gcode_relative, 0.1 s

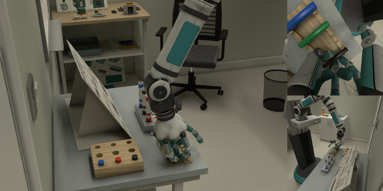R 506 137 28, -24 -8 -97, -31 95 0, 19, tips 0 -15 146, 85 -28 147, 11 15 147, -11 15 147, 20 6 93. Base. Camera 490 1110 714, 11 -89 -44, -99 -11 -3

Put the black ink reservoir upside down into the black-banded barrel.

G91 G1 X0.0 Y0.0 Z0.0 A0.0 B0.0 C0.0 S13.8
M100 (thumb) 0.0 1.5 -0.5
M100 (ring) 0.4 -1.4 0.1
